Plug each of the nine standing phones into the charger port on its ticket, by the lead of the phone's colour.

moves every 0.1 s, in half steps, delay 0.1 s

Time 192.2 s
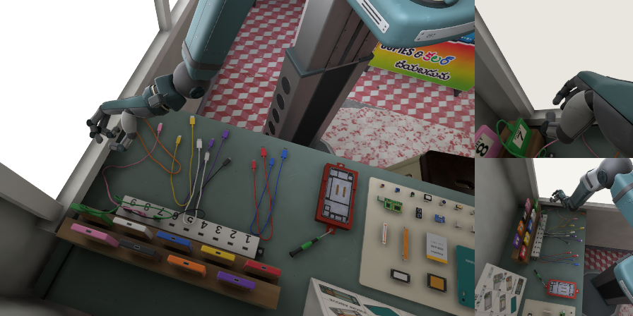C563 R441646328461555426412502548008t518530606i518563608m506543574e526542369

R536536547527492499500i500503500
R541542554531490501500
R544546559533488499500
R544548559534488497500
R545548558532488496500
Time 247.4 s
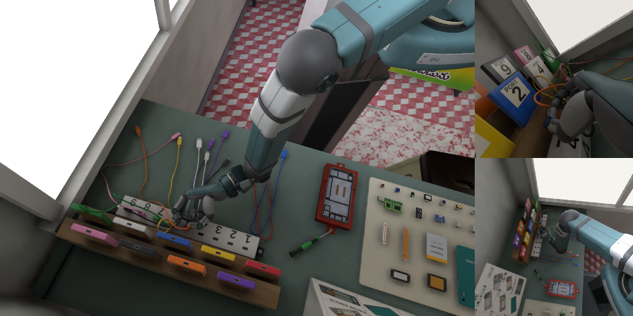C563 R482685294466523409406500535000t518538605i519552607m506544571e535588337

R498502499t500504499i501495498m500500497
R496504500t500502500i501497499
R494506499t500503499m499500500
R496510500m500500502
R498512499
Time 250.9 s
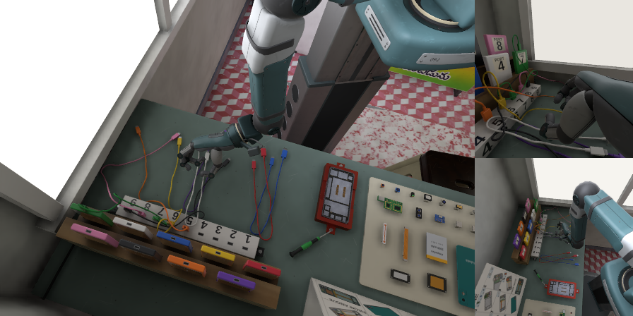C563 R486683333466576444407480529013t518527607i517567607m506543574e523562355

R504510558535492490500
R501514558534492489500
R503516559534490489500
R501516558532490488500
R501518558533488487500
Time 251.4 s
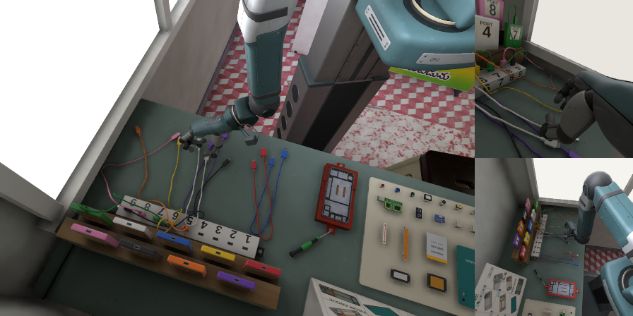C563 R487687349477592469403481515013t518527607i517567607m506543574e522557364

R502522561531486486500
R502520557526488487500
R500514544520490489500
R500508528514494492500
R501504514
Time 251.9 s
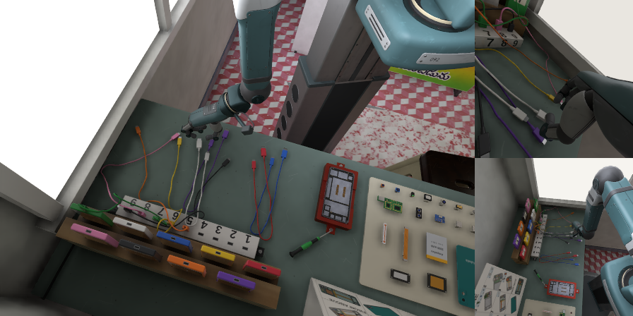C563 R488692363490599490400490501013t518527607i517567607m506543574e521555372

hold
R500500500500500500500
hold
R498508508500502500500
R494520519500504500500
R491532527499506502500
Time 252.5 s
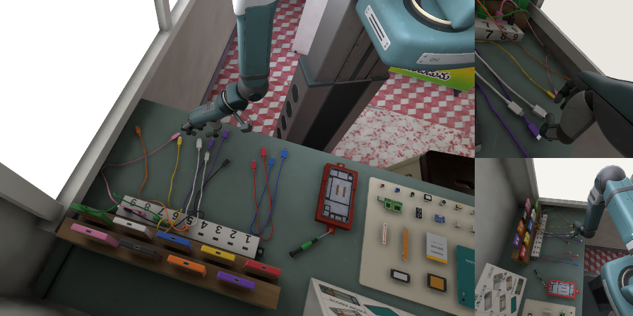C563 R488694366491599492400491502013t518527607i517567607m506543574e520557373

R492538526499506502500
R496534516500504500500
R498524508
R501514503
R499508502
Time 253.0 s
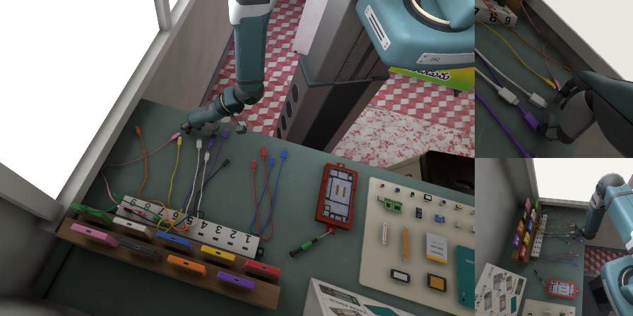C563 R486702369490599492401491505013t518527607i517567607m506543574e520564376

R500504496
R501504487500496500500
R501504478500494500500
R500502475500494500500
R500502475499494502500
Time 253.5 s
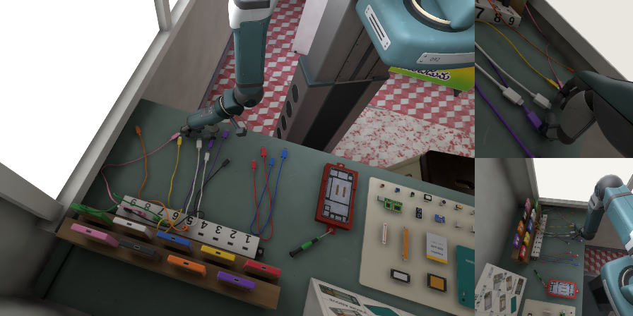C563 R486702367491599492400491503012t517528606i517567607m506543574e520565373

R500502475499494502500
R500502475500494500500
R500504475500494500500
R500504479t501499501
R501504489500498500500
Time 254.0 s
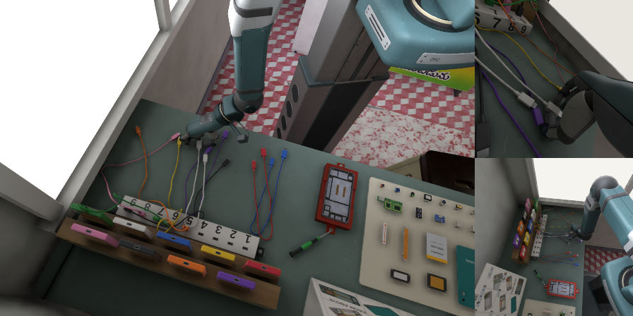C563 R486702360491599491400491498012t516528606i517567607m506543574e520565369

Rt502498502
hold
Rt501504501i500495500
hold
hold
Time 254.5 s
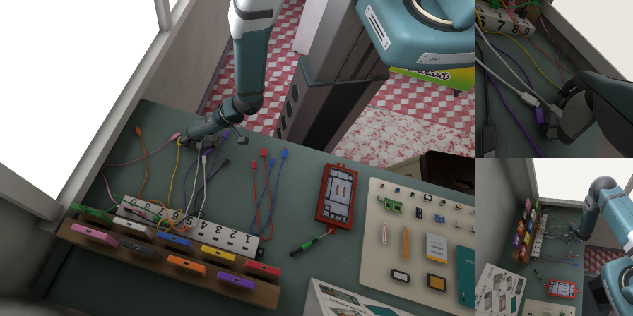C563 R487702360491599491400491497010t517530606i517565608m506543574e520565369

Ri501495500
Ri501495500
Rt500498501
Rt500498500i500500499
Rt501500500i500499499m500500498
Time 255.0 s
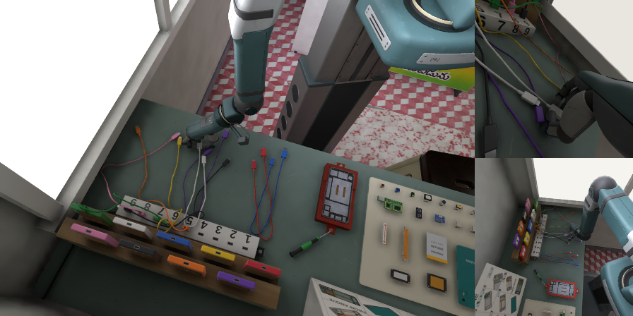C563 R487702360491599491400491497005t517531605i518560607m506543574e520565369

Rt501502500m500500497
R500502500i500498500m500500497
Rm500500497
Rm500500497
hold
R496502502
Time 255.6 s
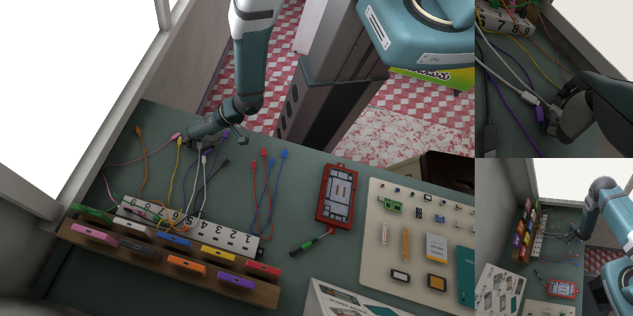C563 R487702360491599491400491497004t518533606i518560608m506543569e520565369

R490502510500502500500
R484502516500504500500
R485502519499506502500
R489504515504498500500
R494504506515484502500
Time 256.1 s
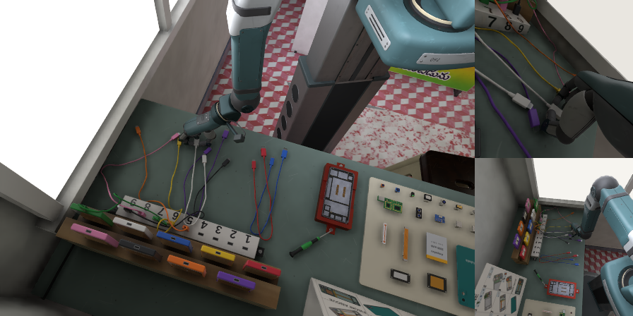C563 R484702363490599491400490500004t519533606i518560608m506543569e520565371

R497504501521474503500
R498504499524472502500
R498504499525470505500
R501504498524470507500t498500500
R501504498524472507500
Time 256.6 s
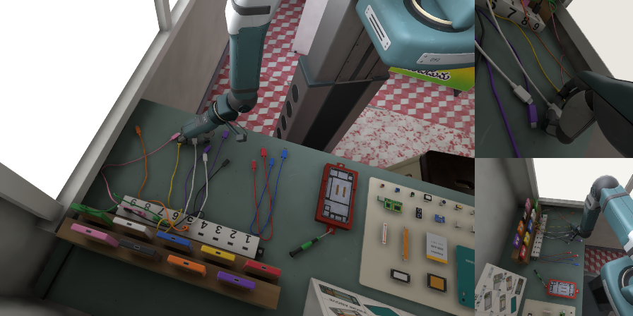C563 R483702364487599509404490475004t519533605i518560608m506543569e520565370

R500504500524472507500
R502504501525472509500
R503504499524472511500
R503506499524472514500
R501506498524474514500
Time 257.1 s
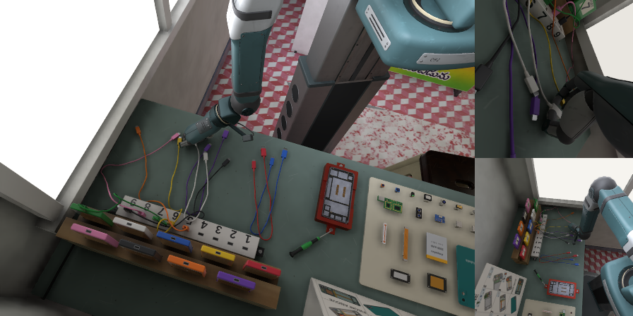C563 R482702364475593526414491449004t518533605i518560608m506543569e520566369

R501506498523474516500i501497499
R501506498525476517500
R503506499520482514500
R502506501509490508500
hold
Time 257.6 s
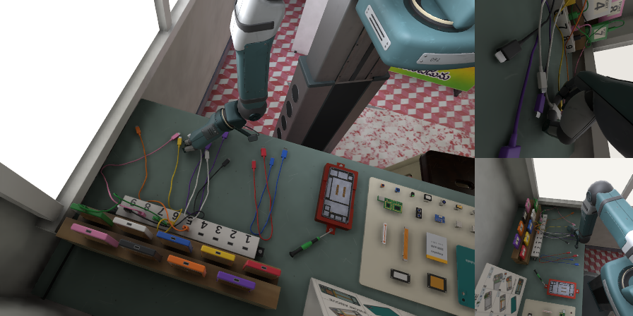C563 R482701364457583536427492432004t517533605i519560607m506543569e521570367

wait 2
Ri500496499
Rt501503499i501494497m500501499
Rt501506498i501491496m500501498
Rm500500497
Rt501506498m500500497
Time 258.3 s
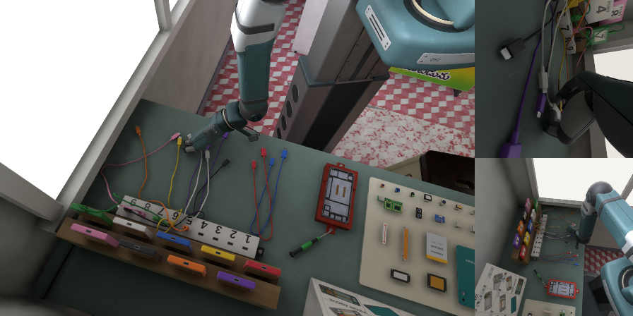C563 R482701364457582536427492432003t517534605i518560608m506544566e521570367

Ri502490495m500500497
R500500500
R503478499498500499500
R506452494496502500500m500501499
R519442483485508503500
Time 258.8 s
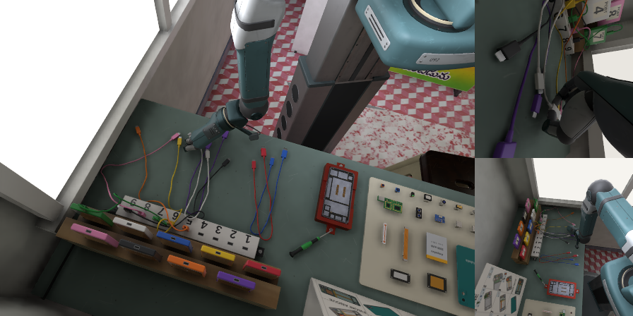C563 R482697364457583535427491432004t517533606i518559608m506544564e521565367

R534450473473514503500
R539462467469514501500
R540470465467514502500
R542478466467514502500
R542480466466514499500
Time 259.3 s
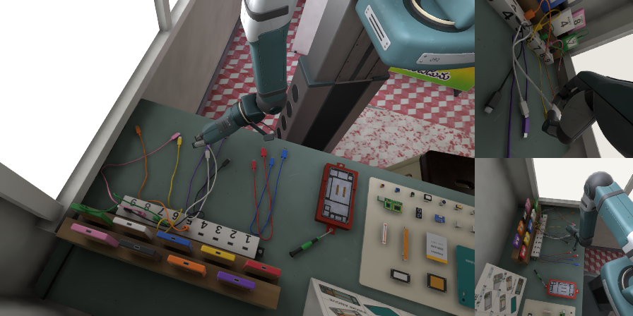C563 R493687355459590517419473447004t517533606i518559608m506545563e522558361

R540482465466512499500
R539484464466512499500
R538486466466512499500
R535488467466510499500
R529490466464510498500
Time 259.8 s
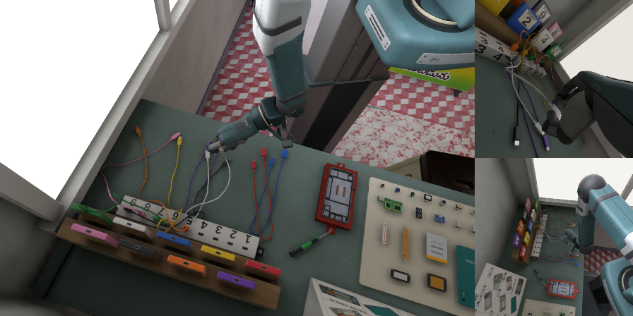C563 R504682344461591490414460470004t517533606i518559608m506545563e524560355

R527492465465510496500
R522492466465510496500
R517494466465508496500
R513496466466508495500
R509498464466508495500
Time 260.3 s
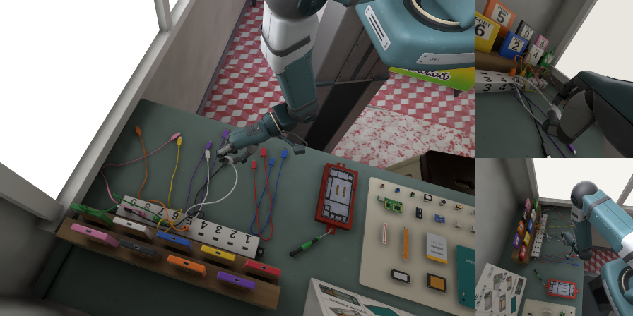C563 R508680335463587467410457489004t517533606i518559608m506545563e526564349

R504500465465508494500
R499502465465508494500
R495502465465508494500
R495504465465506494500
R492506466466506492500
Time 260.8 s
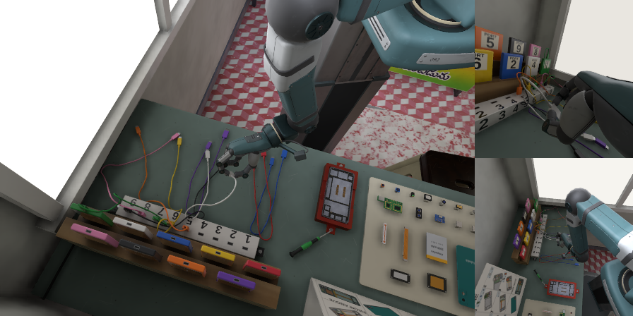C563 R508680324464572440408463511004t517533606i518559608m506545563e528570343

R489506466466506492500
R488506465466506492500
R486508464466506492500
R483508465467506490500
R483508465467504490500
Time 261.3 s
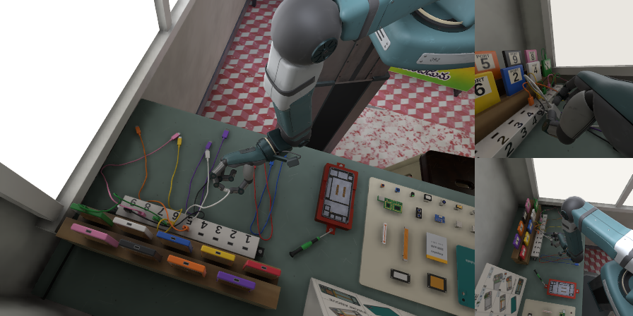C563 R504681314466555424406476525004t517533606i518559608m506545563e531576339

R485510466467504490500
R485508466467504490500
R487506474473502491500t501507496i502492496
R490504481481502494500
hold
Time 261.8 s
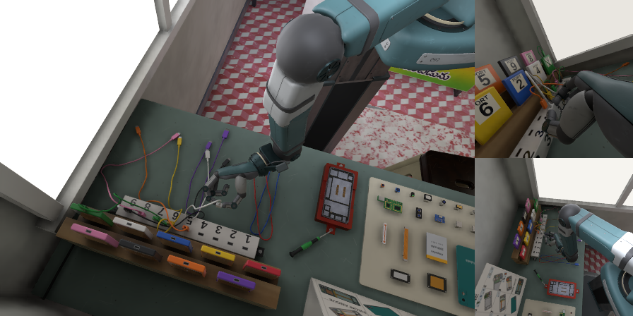C563 R501683306467535412406492532004t518533606i520559608m506545563e534582337

R499500497
hold
hold
B504500500
B515500500
B527500499
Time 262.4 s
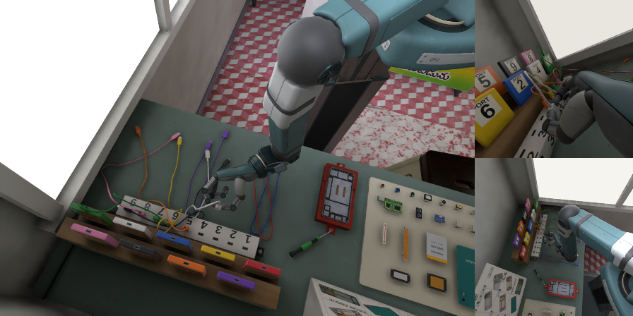C563 R502682303468534412405492532004t518533606i520559608m506545563e534582334

B530500497
B521500496
hold
R498498508498500499500
hold
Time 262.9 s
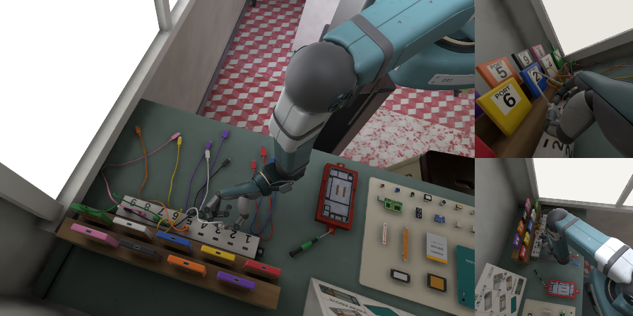C563 R502683295467535412406492533004t518533606i520559608m506545563e535582326

hold
hold
hold
hold
hold
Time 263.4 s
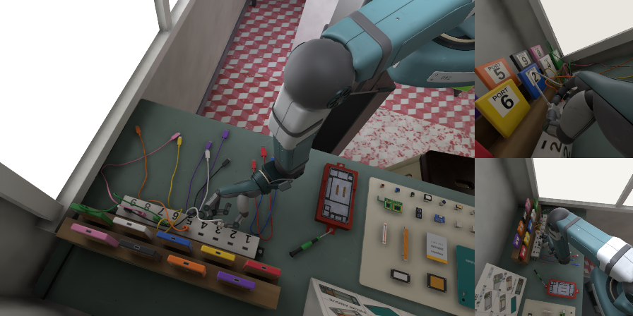C563 R502683295467535412406492532004t518533606i520559608m506545563e535582326

hold
hold
R479506493494502499500
R456514484488504500500
R447518484488504500500
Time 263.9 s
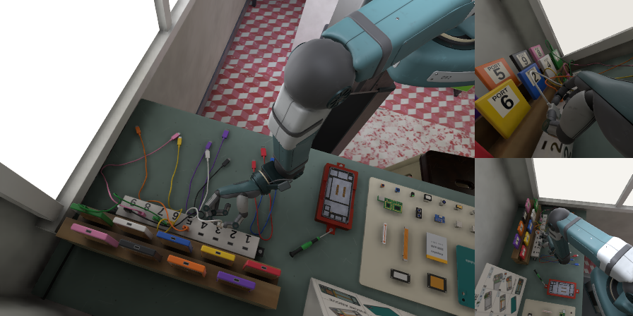C563 R499683294466532411406493533004t518533606i520559608m506545563e536585326

R450516487494504499500
R469510494497502498500t501508497i500491496
hold
hold
R499498502
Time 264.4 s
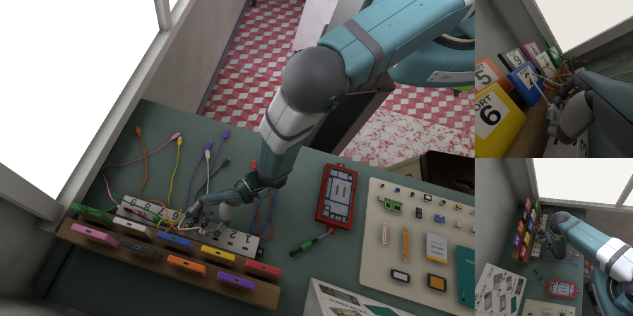C563 R491686291464528411407495536004t518533607i518559608m506545563e536588328

R499498502500500500500
hold
hold
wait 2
R499502502501500510500
R499504502502498517500
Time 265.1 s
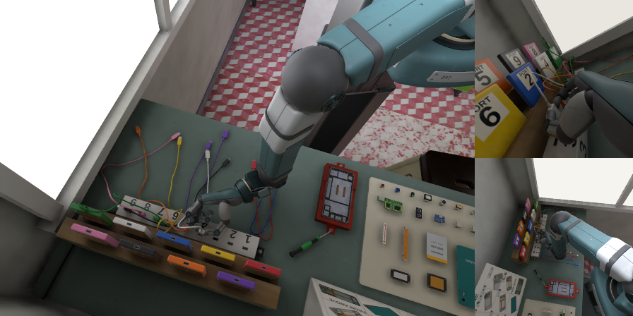C563 R491686291463527411407493536004t518533607i518559608m506545563e536589328

R502504501502498513500
R502502501500500504500
hold
R500500500
hold
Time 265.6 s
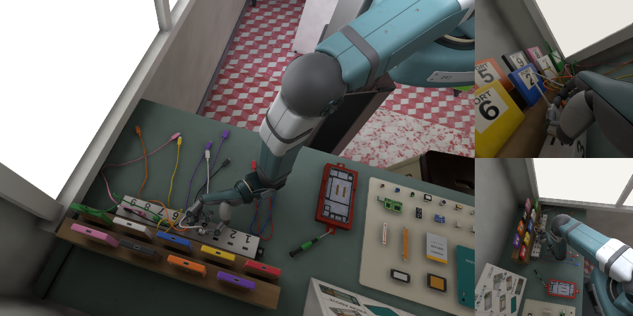C563 R491687291462525411407487535004t518533607i518559608m506545563e537591328

hold
hold
R501500498
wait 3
Rt501512493i502487493
Rt501513493i503487493
R500502500
R500504500
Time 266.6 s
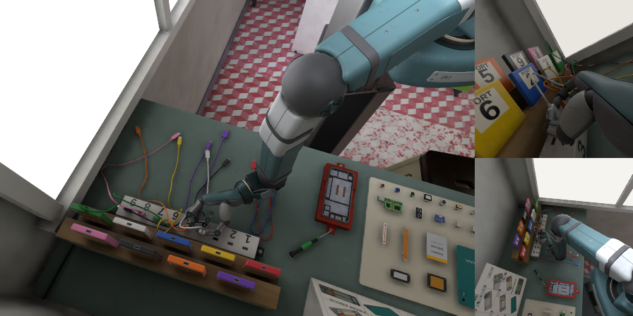C563 R491687291463525411407487535004t518533606i522558608m506545563e537592328

R500504500
R500504500
R500506500
R500506500
R502506501
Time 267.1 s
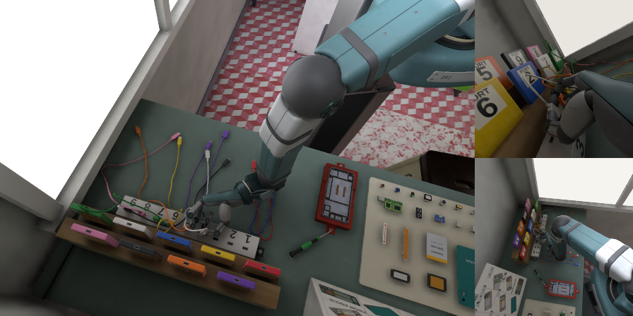C563 R491688291462525411407487535003t517533607i525558608m506545563e537593329

R500506500
R500508500
hold
R500508500
hold
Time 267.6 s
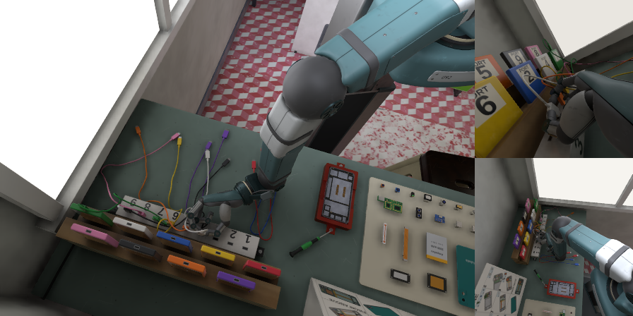C563 R491689291462525411407487535003t517533607i525558608m506545563e537594329

hold
hold
hold
R501500498500500500500
R500496500
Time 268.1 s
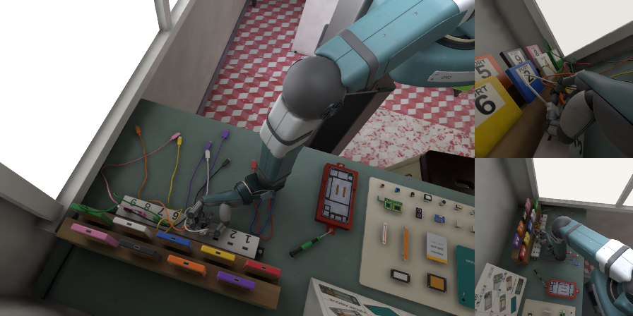C563 R491689291462525411407487535003t516533607i525558608m506545563e537594329

R498492499
R498490499
hold
hold
hold
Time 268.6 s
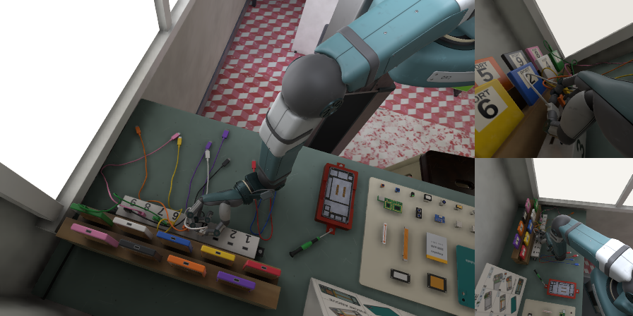C563 R491687291462525411407487535003t516534607i525558608m506545563e537592329

hold
hold
hold
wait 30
R503498499
R504496500t503511494i496489494
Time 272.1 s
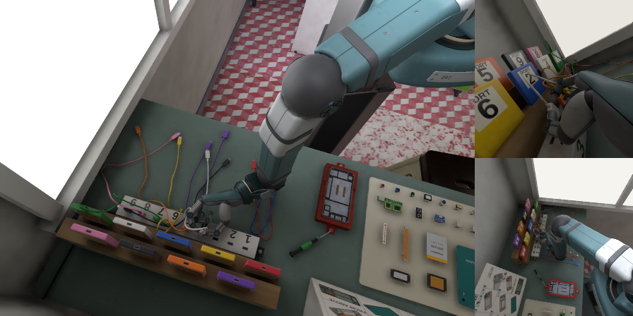C563 R491687291462525411407487535003t516534607i525558608m506545563e537592329

Rt503510495i496490495
Rt502509496i496491495
Rt502508496i499491495
hold
Rt501507496i502492495
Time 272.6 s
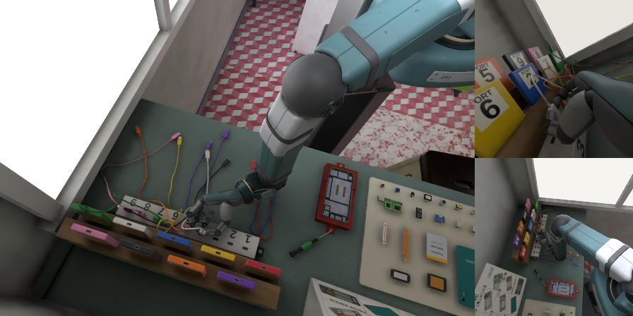C563 R491687291462525411407487535004t517533607i518559609m506545563e537592328

Ri502492496
Rt501507497
hold
hold
hold
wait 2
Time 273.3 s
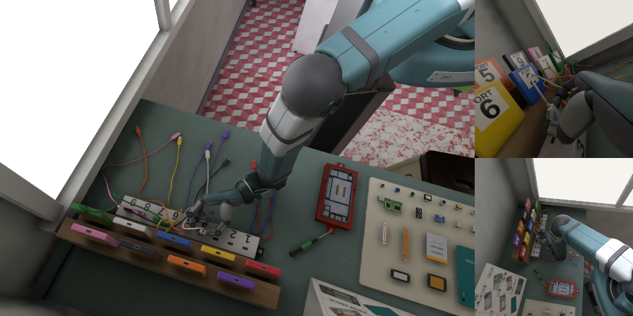C563 R491687291462525411407487535004t517533607i519559609m506545563e537592328

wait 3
R497500501496500500500
R496498500492502498500t501510495i501490494
hold
hold
R500500500500500500500
hold
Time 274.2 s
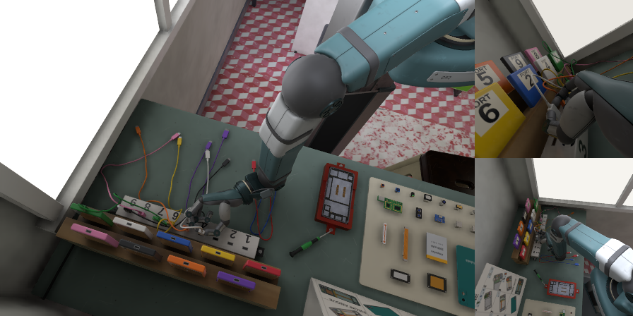C563 R491686291462522410407489536004t517533607i518559609m506545563e537592329

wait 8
R498502499
hold
R498504499
R500506500
R500506500
R500506500
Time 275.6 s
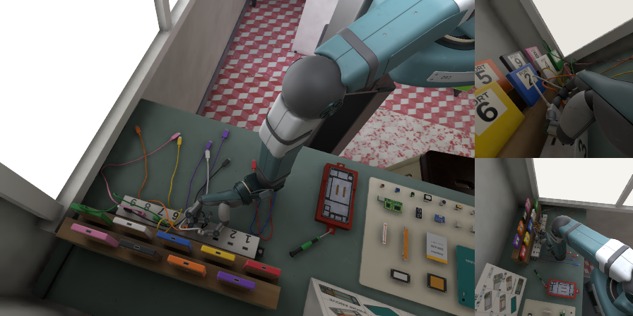C563 R491687291462522410407489536004t518533607i518559609m506545563e537593329

R502508501
R502510501
R502510501
R500510500
R501510498
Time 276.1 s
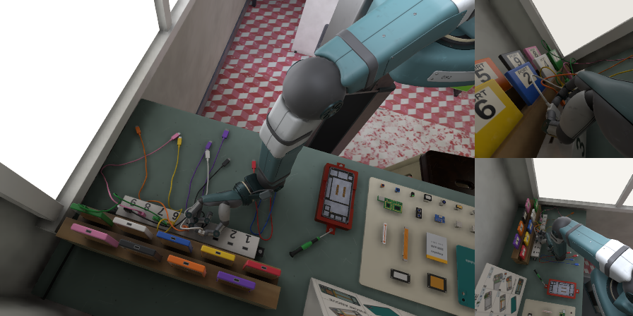C563 R491689291462522410408489536004t518533607i518559609m506545563e538595329

R501508498
hold
hold
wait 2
R500502500i502490495
R500500500t500508496i501493496m500499502
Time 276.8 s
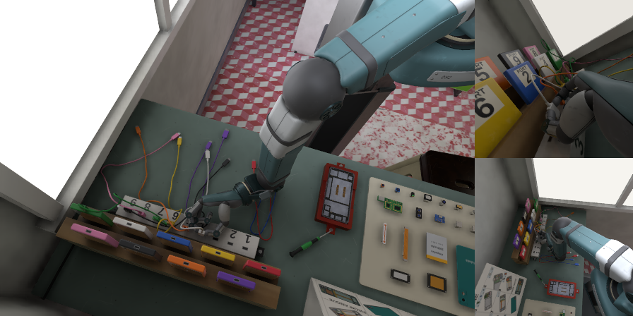C563 R491689291462522410408489536004t518533607i518559609m506545563e538595329

R500498500t499503498i500499498m500500506
Rt499500499i500503499m500498508
Rt500499500m500499507
Rt500499500i500503500m500500505
Rm500500502
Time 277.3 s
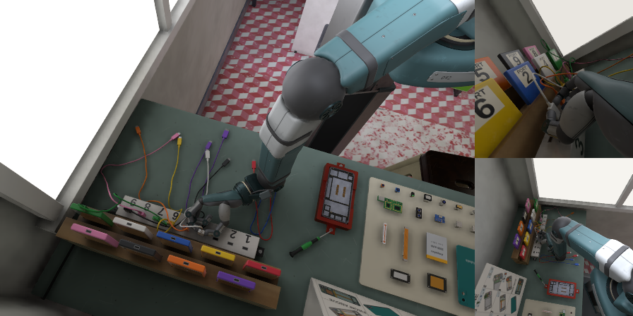C563 R491689292462523410408489536005t518532606i518561608m506543571e538595329

Rt499498500i499503500m500500502
R501492498499500495500i499503500
R502484497495500488500
R502482497495500488500i500499500
R501482498495500488500i500499500
